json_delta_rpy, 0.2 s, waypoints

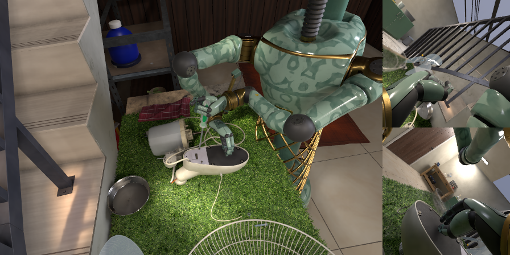R 286 -113 100, 37 35 -86, 37 79 48, 4, tips 12 33 104, 18 50 105, 4 50 105. L 325 -225 300, 42 -90 13, -91 -42 5, 0, tips 30 -57 88, 15 -31 53, 5 -31 50. Camera 730 144 740, -52 -48 -71, -60 79 -10

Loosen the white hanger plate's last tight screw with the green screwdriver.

{"right": {"position": {"x": 1.3, "y": -1.1, "z": -5.9}, "rotation": {"roll": 0.0, "pitch": 0.2, "yaw": 0.0}, "grip": 0.34, "thumb": {"thumb_x": 0.9, "thumb_y": -22.1, "thumb_z": 3.0}, "index": {"index_x": 0.0, "index_y": -0.8, "index_z": -0.1}, "middle": {"middle_x": 0.0, "middle_y": -0.8, "middle_z": 0.0}}, "left": {"position": {"x": -2.8, "y": 0.5, "z": -2.0}, "rotation": {"roll": -0.4, "pitch": -0.1, "yaw": -2.0}, "thumb": {"thumb_x": -1.8, "thumb_y": -4.2, "thumb_z": -2.8}, "index": {"index_x": 1.0, "index_y": -3.8, "index_z": -2.9}, "middle": {"middle_x": 0.1, "middle_y": -2.7, "middle_z": -3.4}}}
